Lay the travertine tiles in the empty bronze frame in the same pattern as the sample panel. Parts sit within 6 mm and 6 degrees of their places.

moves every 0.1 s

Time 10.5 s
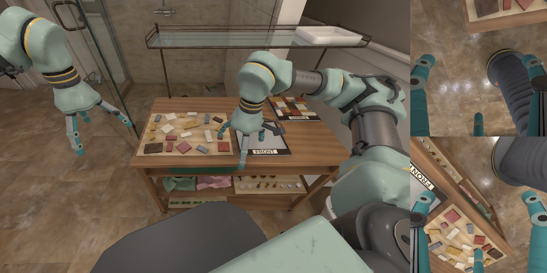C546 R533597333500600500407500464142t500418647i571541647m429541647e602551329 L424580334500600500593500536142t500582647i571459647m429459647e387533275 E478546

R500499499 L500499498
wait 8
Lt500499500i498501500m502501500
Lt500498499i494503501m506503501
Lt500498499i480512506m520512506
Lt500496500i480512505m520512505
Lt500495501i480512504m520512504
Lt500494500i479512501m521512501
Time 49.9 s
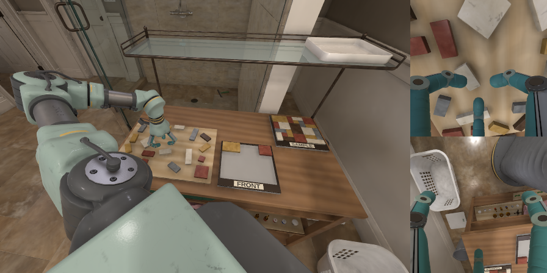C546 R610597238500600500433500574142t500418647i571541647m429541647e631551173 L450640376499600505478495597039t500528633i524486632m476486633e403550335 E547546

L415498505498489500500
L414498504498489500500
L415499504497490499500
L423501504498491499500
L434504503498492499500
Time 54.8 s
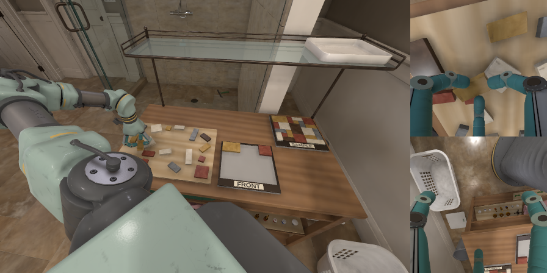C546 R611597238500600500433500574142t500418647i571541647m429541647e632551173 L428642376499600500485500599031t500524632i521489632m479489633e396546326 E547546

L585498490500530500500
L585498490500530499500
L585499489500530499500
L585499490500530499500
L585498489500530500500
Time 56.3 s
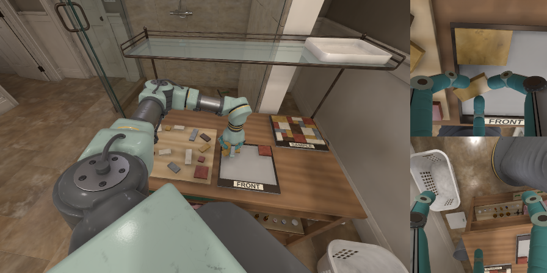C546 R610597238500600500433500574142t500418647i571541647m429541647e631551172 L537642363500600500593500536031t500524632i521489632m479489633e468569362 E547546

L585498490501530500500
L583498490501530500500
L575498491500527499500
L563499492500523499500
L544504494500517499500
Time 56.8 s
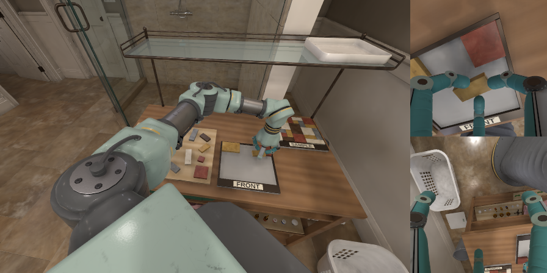C546 R610598238500600500433500574142t500418647i571541647m429541647e630551172 L571642359499600500600501495031t500524632i521489632m479489633e502568356 E547546

L527507497501511499500
L512507499
hold
hold
hold
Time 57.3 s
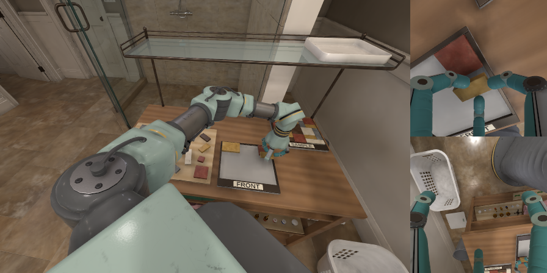C546 R610597238500600500433500574142t500418647i571541647m429541647e631551172 L578645358500600500599500485031t500524632i521489632m479489633e509570352 E547546

hold
hold
hold
L497498500
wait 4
L498503499499499500500
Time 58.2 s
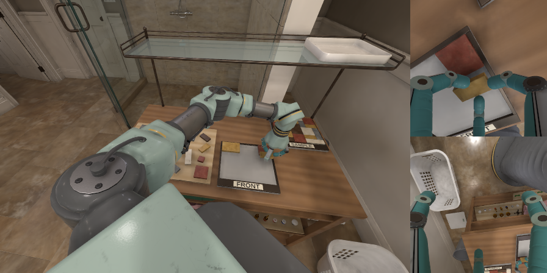C546 R610597238500600500433500574142t500418647i571541647m429541647e631551172 L578645359500600501599500485031t500524632i521489632m479489633e509570353 E547546

L498506499499499501500
L498509499
L499508500
L499506501
L499503502
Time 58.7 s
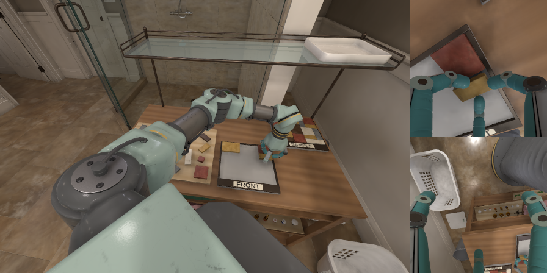C546 R610597238500600500433500574142t500418647i571541647m429541647e631551172 L578648359499600500599501486031t500524632i521489632m479489633e510572352 E547546

L498502502
L499503501
L500503500
L502502499
hold
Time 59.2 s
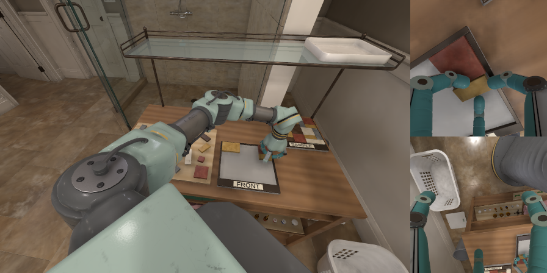C546 R610597238500600500433500574142t500418647i571541647m429541647e631551172 L578650359499600500599501486031t500524632i521489632m479489633e510573351 E547546

hold
hold
hold
Lt500499500i497501499m503501499
Lt500499500i499500500m501500500
Lt500502500i501499500m499499500
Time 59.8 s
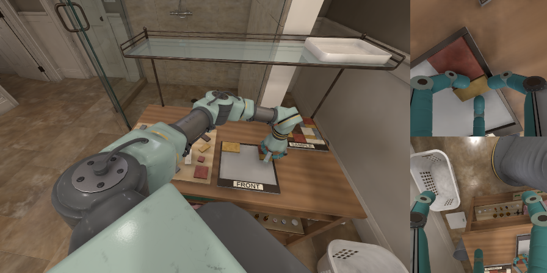C546 R610597238500600500433500574142t500418647i571541647m429541647e631551172 L578650359499600500599501486031t500523632i521489633m479489633e511573351 E547546

Lt500503500i503498500m497498500
hold
Lt500502500
hold
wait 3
L499492500
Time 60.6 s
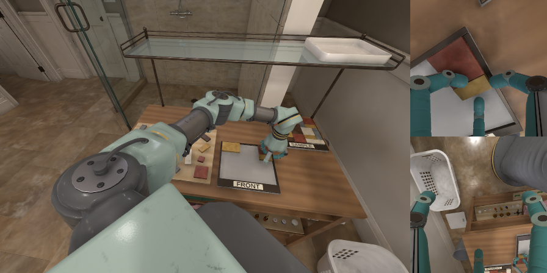C546 R610597238500600500433500574142t500418647i571541647m429541647e631551172 L578650359499600500599501486038t500527632i524487632m476487633e511573351 E547546

L498486500
L491480501499499500500
L482479501499498500500
L464484503500497500500
L448491504500496499500m500499500
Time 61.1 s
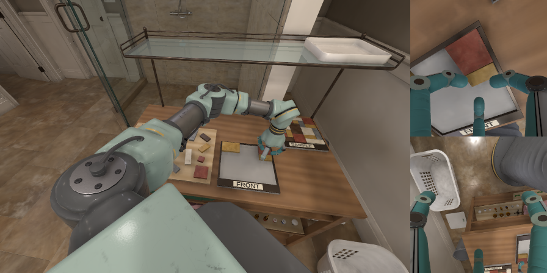C546 R610598238500600500433500574142t500418647i571541647m429541647e630551172 L571643360499600499599501488038t500527632i524487633m476487633e505569355 E547546

L432497505500495500500i500499500
L424498506500494500500
L420499506500494500500
L419499506500494500500
L419499506499494500500
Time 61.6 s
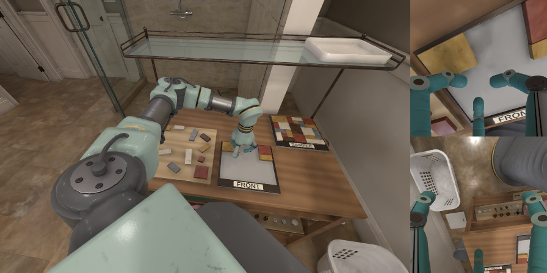C546 R610597238500600500433500574142t500418647i571541647m429541647e631551172 L540643363500600500600500497039t500527632i524486633m476486633e474567363 E547546

L419499506499493500500
L419499506500493500500
L420499506500493500500
L420499506500494501500
L420498506500494501500
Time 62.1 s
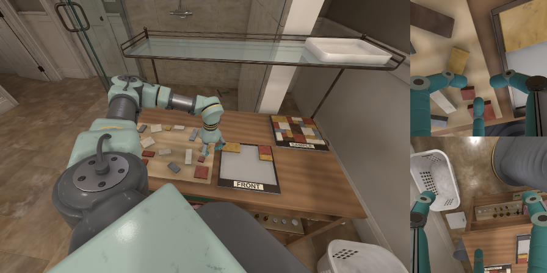C546 R610597238500600500433500574142t500418647i571541647m429541647e631551172 L506643366500600500600500507039t500527632i524486633m476486633e442564359 E547546

L419498505500494501500
L419499505500494500500
L420499506500493500500
L421499506500494500500
L428498505500494500500
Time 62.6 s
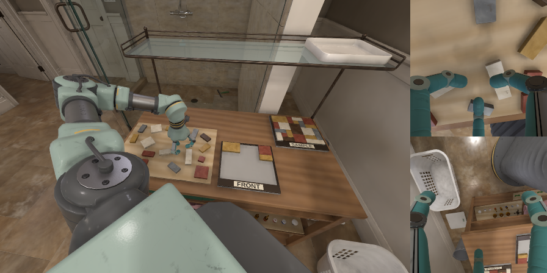C546 R610597238500600500433500574142t500418647i571541647m429541647e631551172 L472643369500600500599500516039t500527632i524486633m476486633e414557345 E547546

L439499504500495500500
L457502503
L474506502
L488505500500499501500
hold
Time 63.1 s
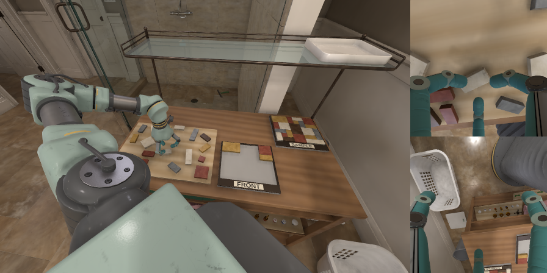C546 R610597238500600500433500574142t500418647i571541647m429541647e631551173 L457645371500600500598500520039t500527632i524486633m476486633e404553337 E547546

hold
hold
hold
L500499499
L500503499
L500510499
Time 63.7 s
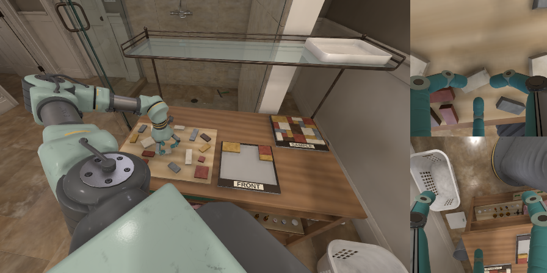C546 R610597238500600500433500574142t500418647i571541647m429541647e631551173 L457646371500600500598500520039t500527632i524486633m476486633e404553337 E547546

L501514499
L501514499
L500510499
L500505499501500499500
hold
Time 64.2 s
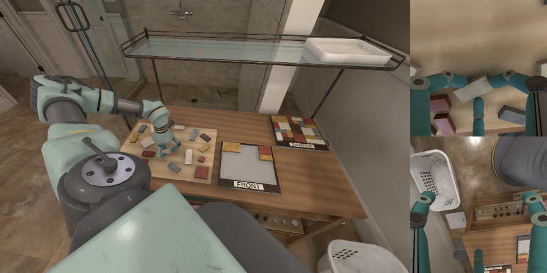C546 R610597238500600500433500574142t500418647i571541647m429541647e631551173 L457651371500600500598500520039t500527632i524486633m476486633e406554339 E547546

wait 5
L501498498
hold
hold
hold
Lt500496501i497502500m504502500
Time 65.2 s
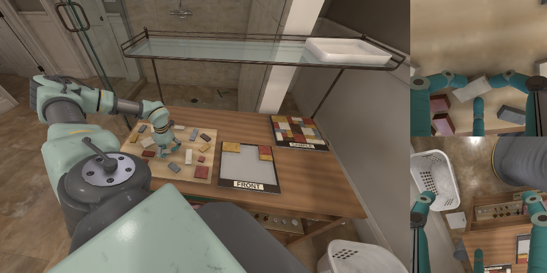C546 R610597238500600500433500574142t500418647i571541647m429541647e631551173 L457651371500600500598500520039t500527632i524486633m476486633e406554339 E547546

Lt500495501i496503500m505503500
Li496503500
Lt500497500i496502500m503502500
Lt500500499i497501499m503502498
Lt500498497i494503496m506503495
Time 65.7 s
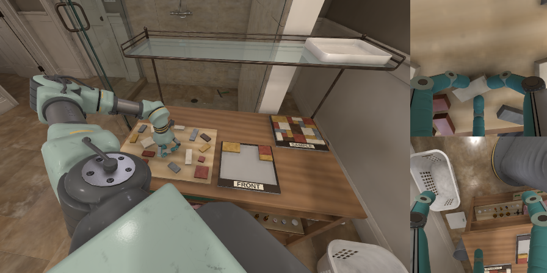C546 R610597238500600500433500574142t500418647i571541647m429541647e631551173 L457651371500600500598500520031t500523633i521488633m479489634e406554339 E547546

hold
Lm506503496
Lt500498499
L500498499m506502497
hold
hold
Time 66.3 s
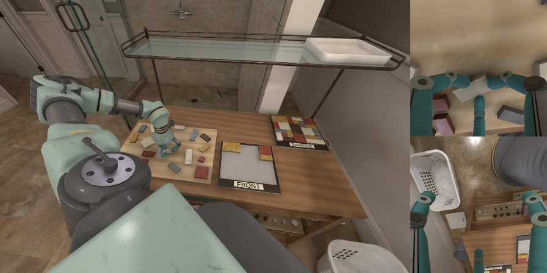C546 R610597238500600500433500574142t500418647i571541647m429541647e631551173 L457651371500600500598500520031t500523632i521489633m479490632e406554339 E547546

L500492499
L501485499
L507478500500501500500
L516476500m507501497
L534480501500503500500
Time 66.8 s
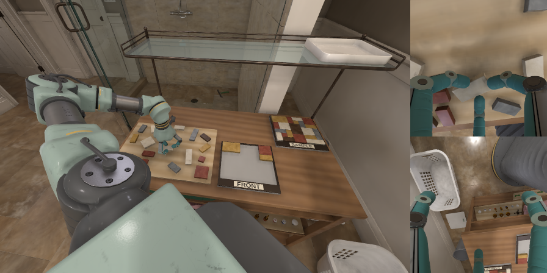C546 R610597238500600500433500574142t500418647i571541647m429541647e632551173 L460644371500600500598500519031t500523632i521489633m479490632e406553338 E547546

L550486501500505500500
L566493502500506500500
L574496503500507500500i493502496
L579498503500507500500m507501498e562518539
L580498503500507500500
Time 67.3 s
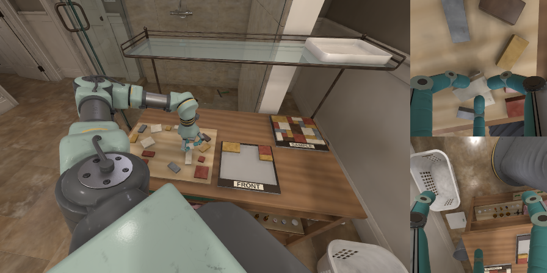C546 R610597238500600500433500574142t500418647i571541647m429541647e631551173 L489642372500600499599500510031t500523632i521489633m480489633e422560351 E547546

L580498503501508500500t500499500
L580498503501508500500m507500497
L580498503501508500500
L580498503500507500500
L580498503500507500500
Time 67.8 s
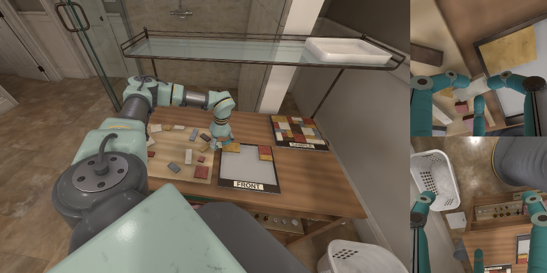C546 R610597238500600500433500574142t500418647i571541647m429541647e631551172 L523642374500600500600500499031t500523632i521489633m480489633e453565362 E547546

L580498503500507499500m507501496
L580498503500507499500
L578499503501507499500
L571498503501507499500
L560499502501506500500
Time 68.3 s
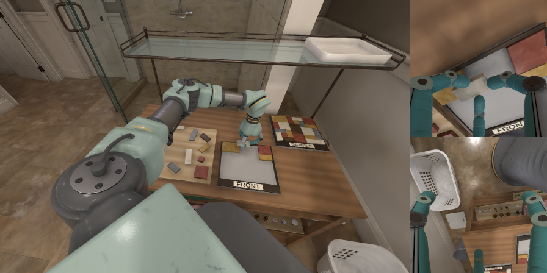C546 R610597238500600500433500574142t500418647i571541647m429541647e631551172 L556642375500600500599500488031t500523632i521489633m480489633e486567361 E547546

L542503502501504500500
L525507501
L511507500500501499500
hold
hold
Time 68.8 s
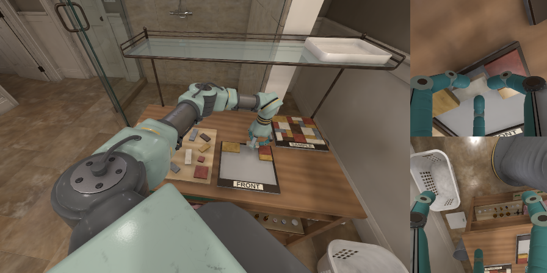C546 R610597238500600500433500574142t500418647i571541647m429541647e631551172 L566645375500600500599500486031t500523632i521489633m480489633e499569357 E547546

hold
Li492502495
hold
Li493502496
L498499500m508500496
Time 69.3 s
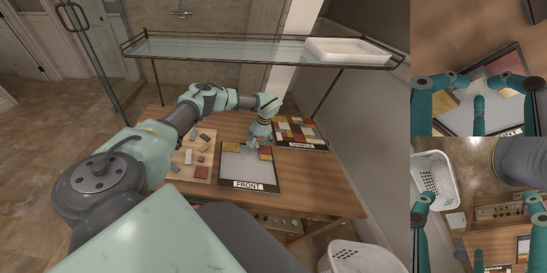C546 R610597238500600500433500574142t500418647i571541647m429541647e631551172 L566645375500600500599500485031t500523632i521489632m480489633e499569357 E547546

hold
hold
hold
L500501499500500501500
L502504499499500502500
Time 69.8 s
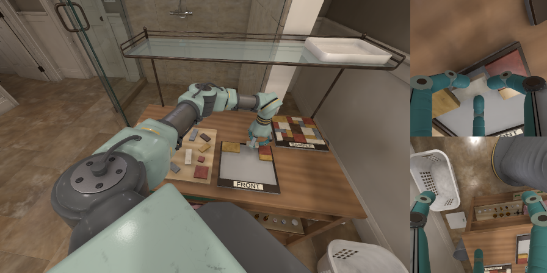C546 R610597238500600500433500574142t500418647i571541647m429541647e631551172 L566645375500600500599500485031t500523632i522489632m480489633e499569357 E547546

L502507499i492501496
L501507499t500500501
L501505499
L502503499
L501502499t500498498i494502498m506503497
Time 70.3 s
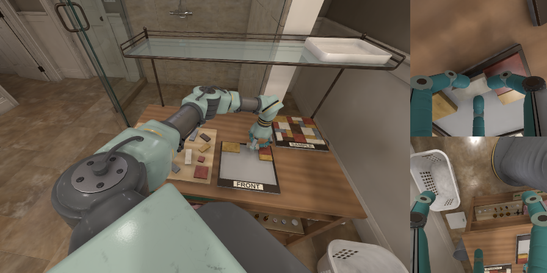C546 R610597238500600500433500574142t500418647i571541647m429541647e631551172 L567648375499600499599501485031t500523633i522489632m480488633e502571356 E547546

L500503499
L499504501
L499504502i494502497
L499503502
Lm507502496
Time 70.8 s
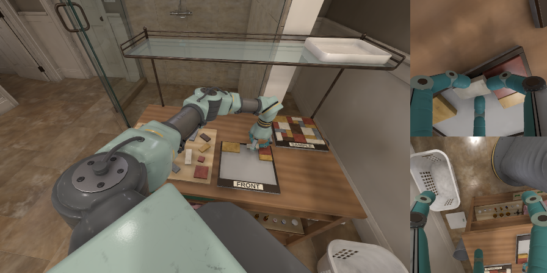C546 R610597238500600500433500574142t500418647i571541647m429541647e631551172 L567649376499600499599501485029t500522631i521490632m479490633e503572355 E547546

hold
Lm507501497
hold
L499499500
L499496500i494501497
L499493500
L499487500t500501501i494500498m507500497
L499483499t500502501i495500498m506500497
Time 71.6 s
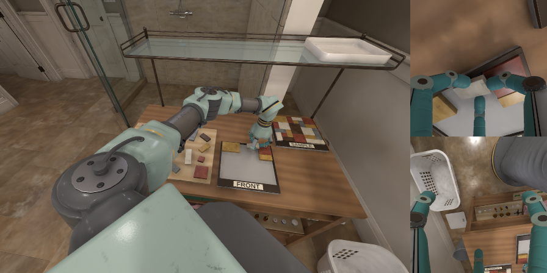C546 R610597238500600500433500574142t500418647i571541647m429541647e631551172 L567648376499600499599501485029t500522631i521490632m479490632e502571355 E547546

L499483499t500501500i496500499m505501498
L499486499i497500499m504501499
Li496500498m504501498
L499495499t500499500i495501498m505501498
Lt500498499i494501497m506501497
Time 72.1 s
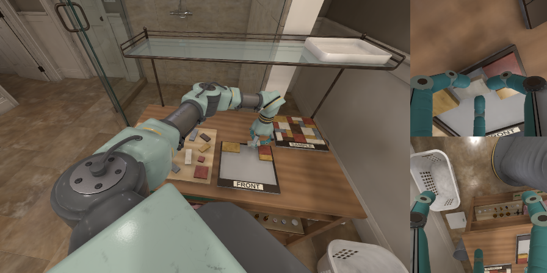C546 R610597238500600500433500574142t500418647i571541647m429541647e631551172 L567644376499600499599501485030t500523631i521490632m480490633e502568356 E547546

hold
L499499499
L498497498500499503500
L497496497501498507500
L497499496501497509500
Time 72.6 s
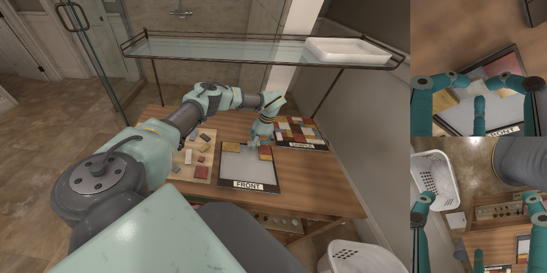C546 R610597238500600500433500574142t500418647i571541647m429541647e631551172 L567643375496600499599504486029t500521631i521490632m480490633e503568356 E547546

L496506497501497509500
L497508497501498507500
hold
hold
L498499499500500500500
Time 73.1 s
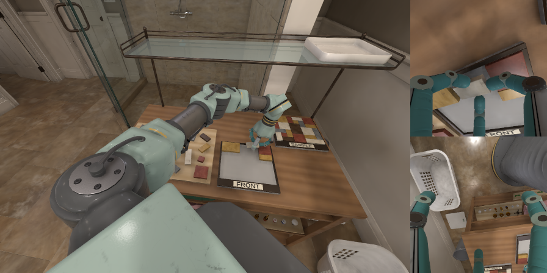C546 R610597238500600500433500574142t500418647i571541647m429541647e631551172 L566645375486599500598513489029t500521631i521490632m480490633e509568353 E547546

hold
hold
hold
L499502500501502505500
L499505501502504509500
L499507500502504509500
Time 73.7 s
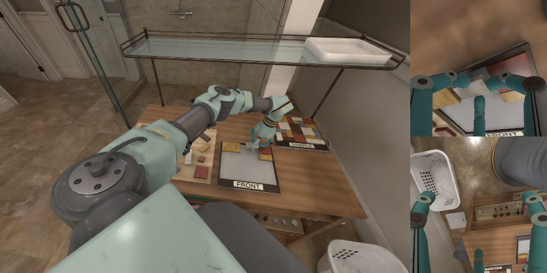C546 R610597238500600500433500574142t500418647i571541647m429541647e631551172 L566647375481598501597519487029t500521631i521490632m480490633e512568351 E547546

L500507500
L500505499500501502500
L502503499
hold
L501498499
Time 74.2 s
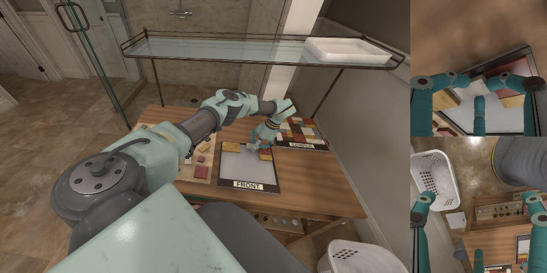C546 R610597238500600500433500574142t500418647i571541647m429541647e631551172 L567649375477597502596523485029t500521631i521490632m480490633e517570348 E547546

L499498500m506502497
L499498501
hold
L499499501
L499499500
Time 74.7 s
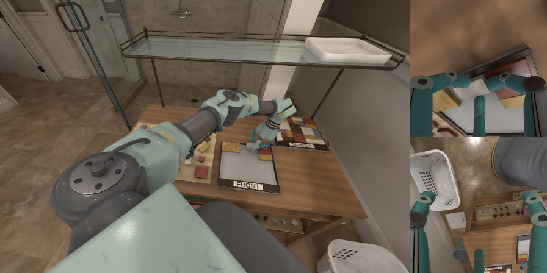C546 R610597238500600500433500574142t500418647i571541647m429541647e631551172 L567649376477597502596523485029t500521631i521490632m480490633e518570348 E547546

hold
hold
Li495501498m505501498
Li498500499m502500499
L499498499t500501500i501500500m499500500
Lt500503500i502499500m498499500
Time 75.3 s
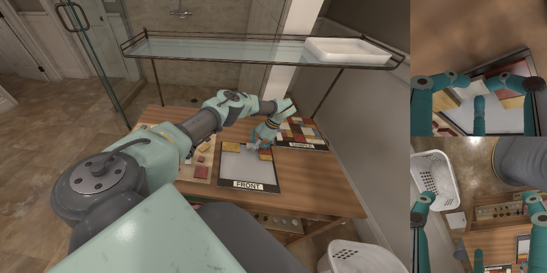C546 R610597238500600500433500574142t500418647i571541647m429541647e631551172 L567649376477597502596523485030t500521630i522490632m479490633e518570347 E547546

Lt500504500i503498500m496498500
Lt500504501m497497500
Li501498500
Lt500502502
Lt500502501
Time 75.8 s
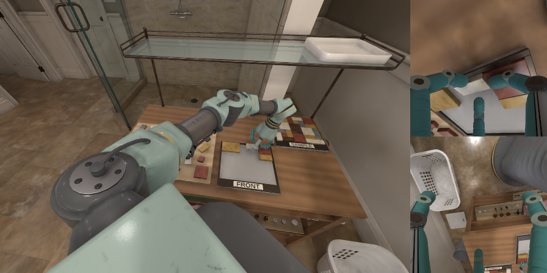C546 R610597238500600500433500574142t500418647i571541647m429541647e631551172 L567649376477597502596523485038t500526632i524487632m476487633e518570347 E547546

Lt500502501
hold
hold
L498493499
L497487498t500502501
L491482497500501500500t500501501
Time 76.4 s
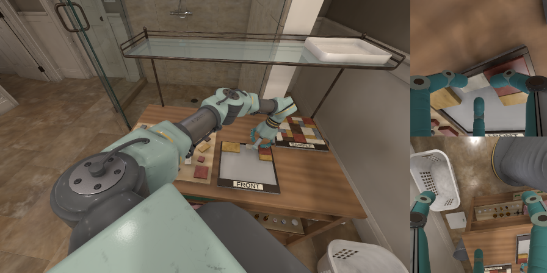C546 R610597238500600500433500574142t500418647i571541647m429541647e630551172 L567647376478597502596522485039t500528633i524487632m476487633e517569348 E547546

L482483494500502499500
L466488490500505498500t500499500
L454493486500507497500i500499500
L440497481499509496500
L431499477499511495500
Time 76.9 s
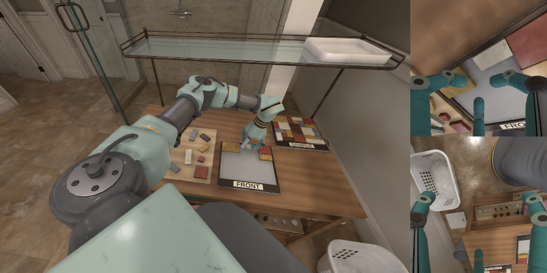C546 R610597238500600500433500574142t500418647i571541647m429541647e631551172 L550643371482598504595519477039t500527633i524486633m476487633e498564358 E547546

L423499474498512495500
L419499473498513495500
L417498472497513495500
L417498472497514495500
L417499472497514495500
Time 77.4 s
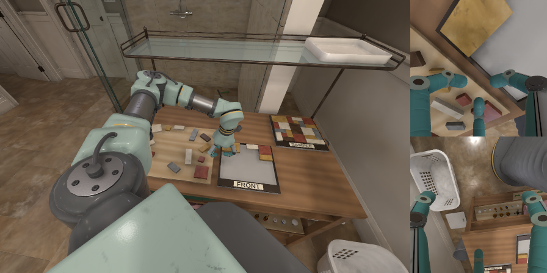C546 R610597238500600500433500574142t500418647i571541647m429541647e631551172 L517643360491599504590510458039t500527633i524486633m476487633e459562363 E547546

L417499472497514496500
L417499472497513496500
L417499473497513496500
L422499475497512496500
L430499477497511496500
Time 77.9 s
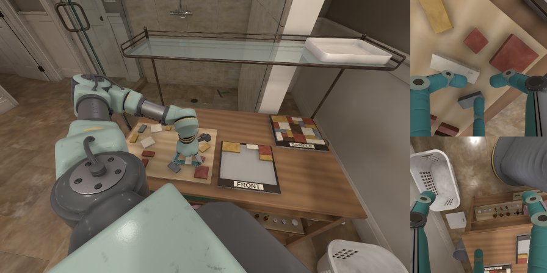C546 R610597238500600500433500574142t500418647i571541647m429541647e631551172 L482643350498600502581503441039t500527633i524486633m476487633e421559350 E547546

L446500482498508497500
L464504488499506498500
L481506493
hold
hold
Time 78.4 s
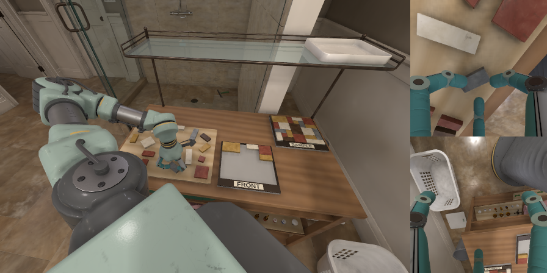C546 R610597238500600500433500574142t500418647i571541647m429541647e631551173 L470645346500600500576500436039t500527633i524486633m476487633e406556339 E547546

L499499499
hold
hold
L500506499500501500500
L500513500499502500500
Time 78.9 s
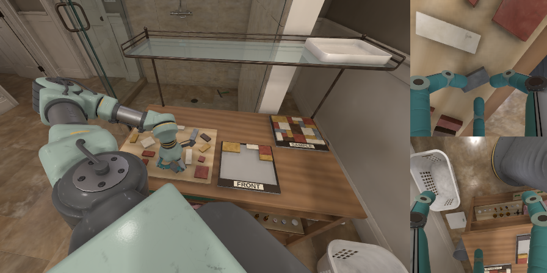C546 R610597238500600500433500574142t500418647i571541647m429541647e631551173 L470646346500600500576500435039t500527633i524486633m476487633e406556339 E547546

L500516500
L500513500
L500507499
hold
L499500499501500500500
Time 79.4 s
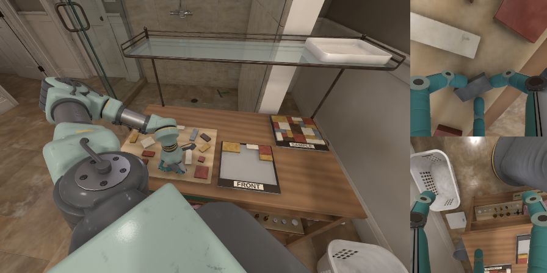C546 R610597238500600500433500574142t500418647i571541647m429541647e631551173 L470651346500600499575500434039t500527633i524486633m476487633e409557341 E547546

hold
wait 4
L501498499
hold
hold
hold
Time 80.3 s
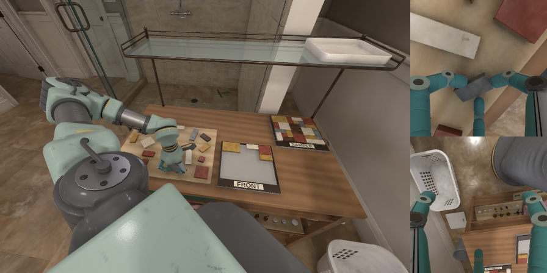C546 R610597238500600500433500574142t500418647i571541647m429541647e631551173 L470651346500600500575500434039t500527633i524486633m476487633e409557341 E547546

L500499499t500496500i496502500m504502500
Lt500495500m505502500
Li496503500m505502500
Lt500501500i499501500m501500500
Lt500500499i497502498m503502498
Lt500499498i496502497m504502497
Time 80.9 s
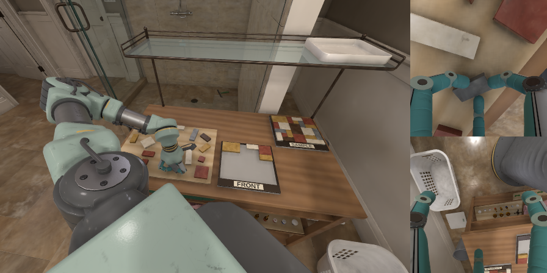C546 R610597238500600500433500574142t500418647i571541647m429541647e631551173 L470651346500600500575500434032t500524633i521488633m479489633e409557341 E547546

hold
hold
hold
hold
L500492499
L501485499
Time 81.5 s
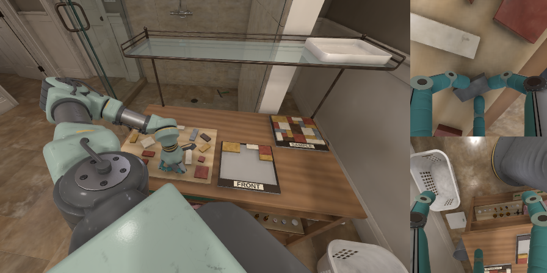C546 R610597238500600500433500574142t500418647i571541647m429541647e631551173 L470650346500600500575500434031t500524632i521489632m479489633e409557341 E547546

L507478500500502500500
L516477501500505500500
L534481505500510500500t500499500
L550487508500515500500
L565493511500520500500m505502497
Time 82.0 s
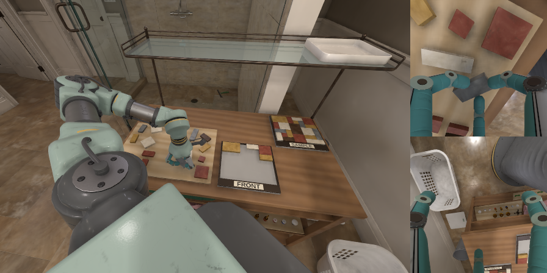C546 R610597238500600500433500574142t500418647i571541647m429541647e632551173 L482643348500600500567500425031t500524632i521489632m479489633e414558346 E547546

L574496513500523500500t500498499i495502498e571510542
L578498513500524500500i496501498m505501498e578506539
L579498513501524500500
L579498512501524500500
L579498512501524499500t500499499m504501498
